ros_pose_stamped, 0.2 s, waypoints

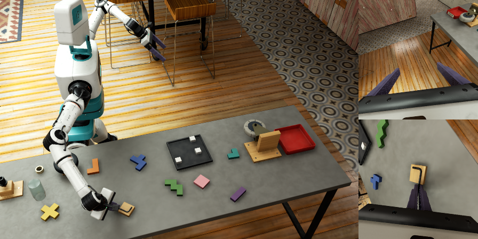R 177 -680 872, 29 40 -87, -51 -71 -49, 5. L 518 226 1086, 66 -9 -74, -14 -99 0, 128. Base. Camera 328 -1626 2342, 11 70 -70, 99 -15 0
right_pose: {position: {x: 0.1768, y: -0.6796, z: 0.8725}, orientation: {x: -0.920, y: 0.296, z: -0.080, w: 0.243}}
right_gripper: {position: 0.0051}
left_pose: {position: {x: 0.5181, y: 0.2262, z: 1.0858}, orientation: {x: 0.931, y: -0.065, z: 0.359, w: 0.026}}
left_gripper: {position: 0.1280}
base: {forward: 0.0000, left: 0.0000, turn_left: 0.000}

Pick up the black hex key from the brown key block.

right_pose: {position: {x: 0.1759, y: -0.6794, z: 0.8725}, orientation: {x: -0.920, y: 0.296, z: -0.080, w: 0.243}}
right_gripper: {position: 0.0004}
base: {forward: 0.0002, left: 0.0000, turn_left: 0.000}
